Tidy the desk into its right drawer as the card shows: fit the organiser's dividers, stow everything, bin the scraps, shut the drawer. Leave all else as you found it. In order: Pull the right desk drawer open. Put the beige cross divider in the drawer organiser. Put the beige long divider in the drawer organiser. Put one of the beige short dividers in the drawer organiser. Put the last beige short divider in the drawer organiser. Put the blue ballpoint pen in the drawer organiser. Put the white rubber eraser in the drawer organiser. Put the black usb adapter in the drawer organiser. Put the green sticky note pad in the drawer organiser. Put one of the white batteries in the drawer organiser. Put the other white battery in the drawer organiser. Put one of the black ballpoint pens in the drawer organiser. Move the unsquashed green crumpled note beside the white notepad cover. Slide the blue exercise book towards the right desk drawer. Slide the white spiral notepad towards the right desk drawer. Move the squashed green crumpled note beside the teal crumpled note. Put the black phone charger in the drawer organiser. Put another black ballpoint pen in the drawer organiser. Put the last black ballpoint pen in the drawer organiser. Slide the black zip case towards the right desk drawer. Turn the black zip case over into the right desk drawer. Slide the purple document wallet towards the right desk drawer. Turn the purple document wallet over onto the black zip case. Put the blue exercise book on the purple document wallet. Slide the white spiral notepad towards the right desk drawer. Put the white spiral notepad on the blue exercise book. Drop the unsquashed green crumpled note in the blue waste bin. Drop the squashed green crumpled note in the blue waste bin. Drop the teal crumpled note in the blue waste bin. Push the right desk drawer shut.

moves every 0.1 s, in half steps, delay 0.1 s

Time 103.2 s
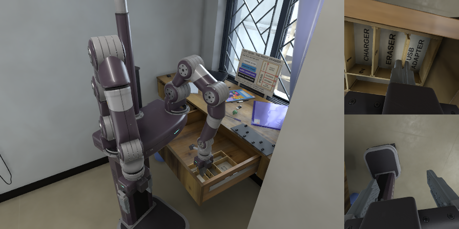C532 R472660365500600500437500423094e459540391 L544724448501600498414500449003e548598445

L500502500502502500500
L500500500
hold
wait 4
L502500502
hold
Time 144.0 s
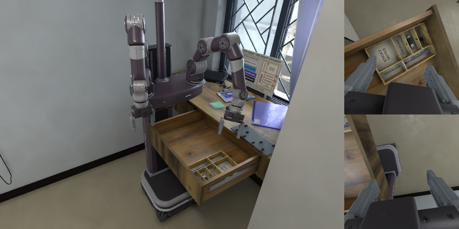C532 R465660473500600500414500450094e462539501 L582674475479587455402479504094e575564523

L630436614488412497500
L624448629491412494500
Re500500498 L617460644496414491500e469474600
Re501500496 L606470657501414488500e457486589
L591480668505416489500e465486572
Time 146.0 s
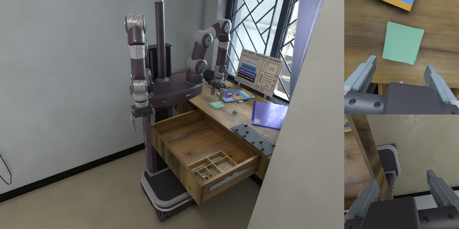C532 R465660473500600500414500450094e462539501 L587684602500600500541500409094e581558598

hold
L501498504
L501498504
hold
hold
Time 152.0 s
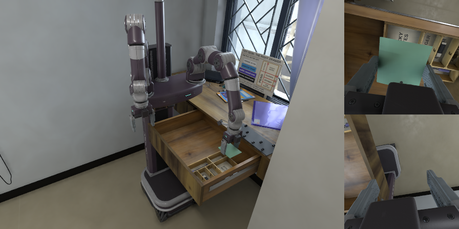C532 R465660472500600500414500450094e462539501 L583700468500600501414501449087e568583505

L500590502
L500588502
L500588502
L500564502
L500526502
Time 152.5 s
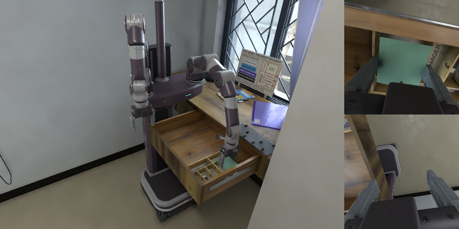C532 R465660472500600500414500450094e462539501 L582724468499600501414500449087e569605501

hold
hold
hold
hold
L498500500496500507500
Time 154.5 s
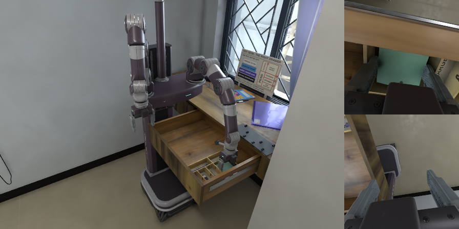C532 R465660472500600500414500450094e462539501 L583733468500600500414500449087e570615500

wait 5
L499498504
hold
hold
hold
L500498502500500500510
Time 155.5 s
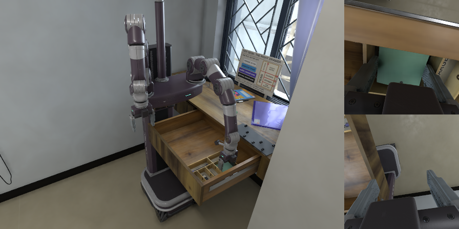C532 R465660472500600500414500450094e462539501 L583733469500600500414500449087e570615500

L500498502500500500504
L500478502
L500444502
L500418500
L500408502
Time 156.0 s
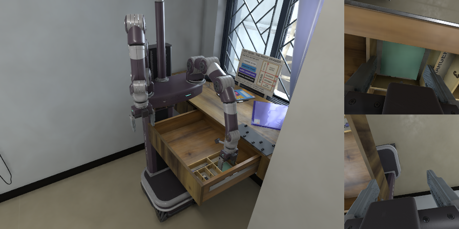C532 R465660472500600500414500450094e462539501 L583728469500600500414500449091e570610500

L500406502
L500402502
L502402502502498500500
L503400505
L513410524502488500500
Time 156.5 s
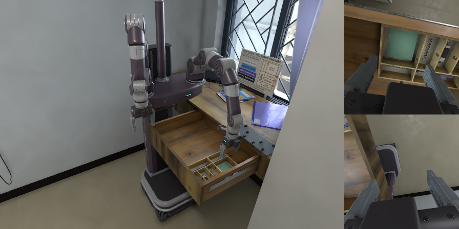C532 R465660472500600500414500450094e462539501 L583703469500600499414500449091e568587504

L529422552502470500500
L549446583502452500500
L562474604502440500500
L570490616502434500503
L569496618502432500500
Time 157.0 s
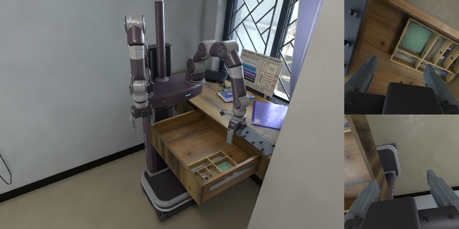C532 R465660473500600500414500450094e462539501 L592687484500600500434500425091e574570516

L569496618502430500500
L567496620502428498500
L565496621502426498500
L560496624502424498500
L558496624502422498500
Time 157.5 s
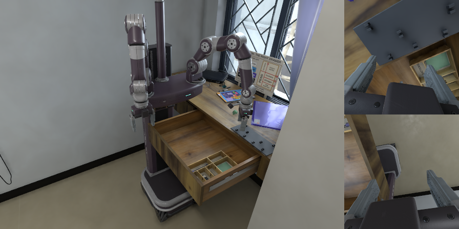C532 R465660473500600500414500450094e462539501 L610686514500600499492499400094e588566534

L555496625502420498500
L551496627502418498500
L551496629502418498500
L547496628502420500500
L542496631502422500500
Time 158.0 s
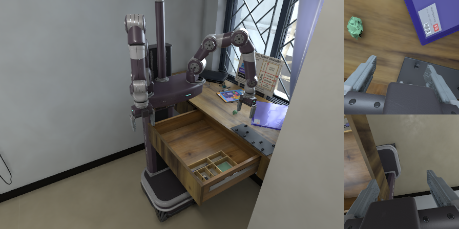C532 R465660473500600500414500450094e462539500 L625685546500600499560499420094e598564555

L535496633504424499500
L529496634504426499500
L525496633502426498500
L525496635502428498500
L527496635502428500500
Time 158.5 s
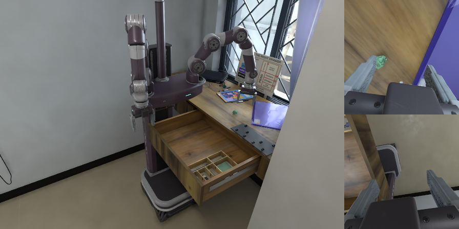C532 R465660473500600500414500450094e462539501 L635685581500600499597500477094e602566578

L525496635504428501500
L519498607504442499500
L508498555502472498500
hold
hold
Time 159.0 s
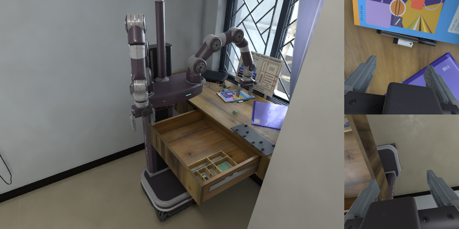C532 R465660473500600500414500450094e462539501 L640684609500600499596500528094e602570594

hold
hold
hold
L498500500
hold
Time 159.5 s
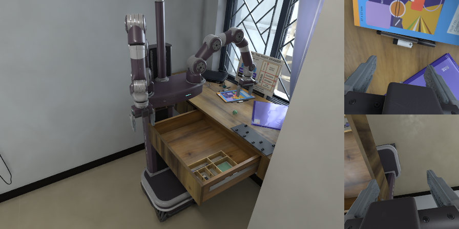C532 R465660473500600500414500450094e462539501 L640684609500600500596500528094e602570594

hold
hold
Re499506512 L494518507500500500476
L489540514500502500500
L488550516500504500500
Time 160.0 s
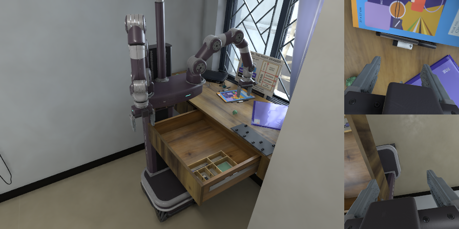C532 R465660473500600500414500450094e462540501 L639687609500600500596500527070e602572595

L490546516500504500500
L492528508
L495508503502502498500
hold
hold
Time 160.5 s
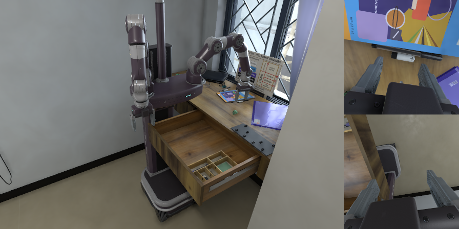C532 R465660473500600500414500450094e462540502 L638695612500600500597500525070e604579598

hold
hold
L500522500
L500542500
L498536498
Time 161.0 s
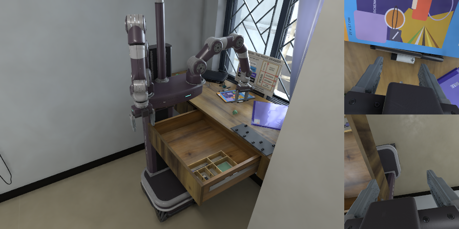C532 R465660473500600500414500450094e462540502 L638698612500600500597500525070e605580598

L498516498
L498504500
hold
L498498500498500500460
L498498500498500500460
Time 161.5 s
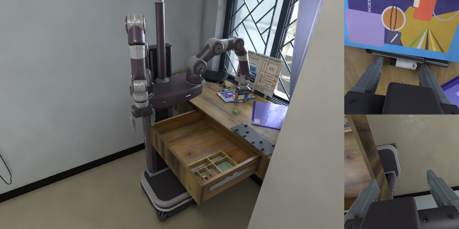C532 R465660473500600500414500450094e462540502 L638702612500600500597500525070e606584599

L500498500500500500460
L500498500500500500490
L498498498500500500490
L496498499500500500490
hold
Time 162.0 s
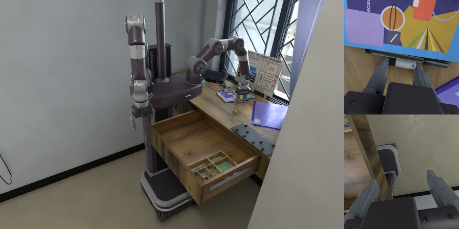C532 R465660473500600500414500450094e462540502 L638702612500600500597500525048e606585599

L498498500
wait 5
L498496498
hold
hold
hold
L498460500
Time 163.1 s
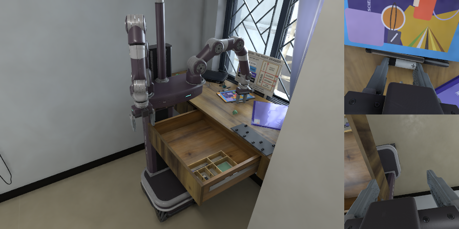C532 R465660473500600500414500450094e462540502 L638702612500600500597500525048e606584599

L495424495500502500500
L480420471500514500500
L464438441500528500500
L449466408500544502500
L438486385500556502500
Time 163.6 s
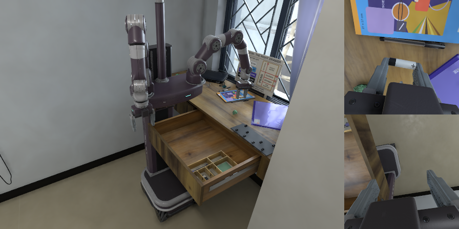C532 R465660473500600500414500450094e462540502 L635688606501600500599499515048e601571593

L432498376500562502500
L431498371498564502500
L437498371498570502500
L442498370498576502500
L450500368498584502500
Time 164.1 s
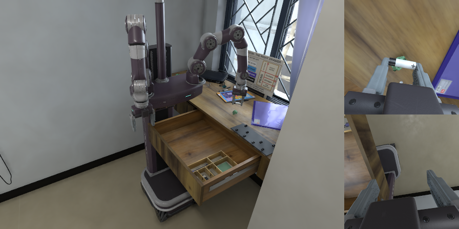C532 R465660473500600500414500450094e462540502 L619686575500600501592500460048e596563573

L460500372498588502500
L457498373498590502500
L450498376498592502500
L441498382498592502500
L431500388497592503500
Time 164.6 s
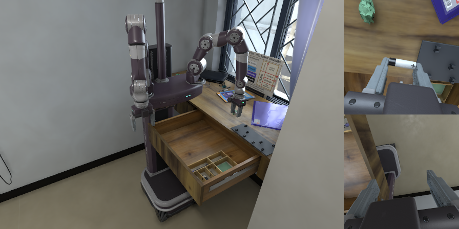C532 R465660473500600500414500450094e462540502 L607686541501600502536501407048e589562548

L423500390497592503500
L419500387497592503500
L417498387498588502500
L415500386498586502500
L417508387497584503500
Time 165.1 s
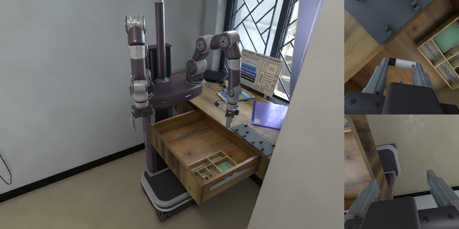C532 R465660473500600500414500450094e462540502 L588686511501600501456502410048e574563528

L422524394497578503500
L443550425497554503500
L468574460498530502500
L487586485498514502500
L496592499
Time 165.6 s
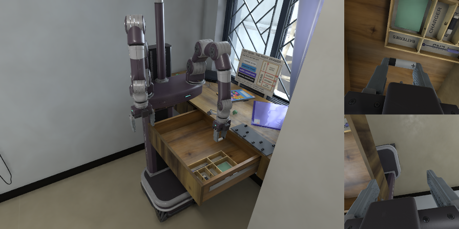C532 R465660472500600500414500450094e462540502 L572696488500600501415501447048e563574512

L499594504
L500592502
L500586502
L499580504
L499570504
